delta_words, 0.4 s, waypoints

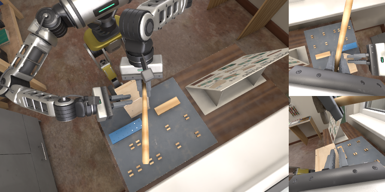R -92 522 179, 86 42 28, 31 0 -95, 12. L -24 440 174, 3 92 -40, -100 3 -1, 12. Base. Camera 806, -6 94 34, 100 6 0

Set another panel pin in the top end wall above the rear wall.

R left 31 near 17 L right 9 up 23 away 11 ccw 1 close 12 B500500500
